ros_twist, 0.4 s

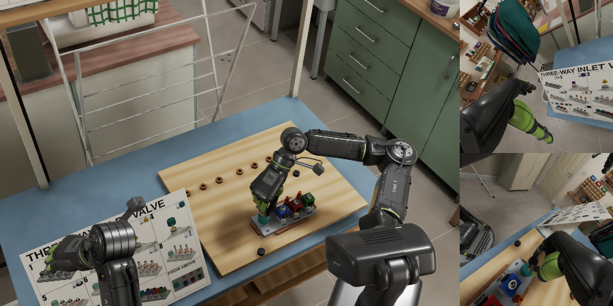R 343 -323 117, -1 4 -100, 29 96 3, 8, tips 15 31 124, 15 63 125, 7 45 63, -10 42 56, -22 41 51. L 566 163 371, 0 0 -100, -100 0 0, 96, tips 15 12 123, 21 -106 124, 4 -106 125, -13 -107 122, -28 -104 102. Base. Camera 112 527 1287, 26 -63 -73, -91 -42 3

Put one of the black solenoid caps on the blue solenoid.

right_twist: {linear: {x: -0.063, y: -0.092, z: 0.018}, angular: {x: -0.01, y: 0.01, z: -1.00}}
right_gripper: {position: 0.000}
right_thumb: {thumb_x: 0.000, thumb_y: 0.000, thumb_z: 0.000}
right_index: {index_x: 0.000, index_y: 0.000, index_z: 0.000}
right_middle: {middle_x: 0.000, middle_y: 0.000, middle_z: 0.000}
right_ring: {ring_x: 0.000, ring_y: 0.000, ring_z: 0.000}
right_little: {little_x: 0.000, little_y: 0.000, little_z: 0.000}
left_twist: {linear: {x: 0.000, y: 0.000, z: 0.000}, angular: {x: 0.00, y: 0.00, z: 0.00}}
left_gripper: {position: 0.096}
left_thumb: {thumb_x: 0.000, thumb_y: 0.000, thumb_z: 0.000}
left_index: {index_x: 0.000, index_y: 0.000, index_z: 0.000}
left_middle: {middle_x: 0.000, middle_y: 0.000, middle_z: 0.000}
left_ring: {ring_x: 0.000, ring_y: 0.000, ring_z: 0.000}
left_little: {little_x: 0.000, little_y: 0.000, little_z: 0.000}
cmd_vel: {linear: {x: 0.000, y: 0.000}, angular: {z: 0.000}}
